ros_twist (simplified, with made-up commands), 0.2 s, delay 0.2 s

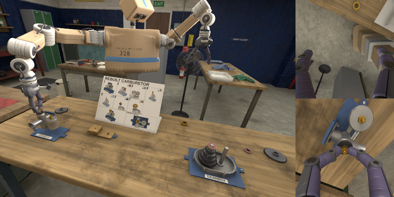R 418 -527 150, 0 0 -100, 100 9 0, 9, tips 0 -13 146, 0 13 146. L 326 390 393, 0 0 -100, 0 -100 0, 126, tips 0 75 146, 0 -74 147. Base. Camera 1118 -97 544, -88 19 -44, 18 98 5

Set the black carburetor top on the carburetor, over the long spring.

right_twist: {linear: {x: 0.000, y: 0.000, z: 0.000}, angular: {x: 0.00, y: 0.00, z: 0.00}}
right_gripper: {position: 0.026}
right_thumb: {thumb_x: 0.000, thumb_y: -0.021, thumb_z: 0.000}
right_index: {index_x: 0.000, index_y: 0.023, index_z: 0.001}
left_twist: {linear: {x: 0.000, y: 0.000, z: 0.000}, angular: {x: 0.00, y: 0.00, z: 0.00}}
left_gripper: {position: 0.126}
left_thumb: {thumb_x: 0.000, thumb_y: 0.000, thumb_z: 0.000}
left_index: {index_x: 0.000, index_y: 0.000, index_z: 0.000}
cmd_vel: {linear: {x: 0.000, y: 0.000}, angular: {z: 0.00}}
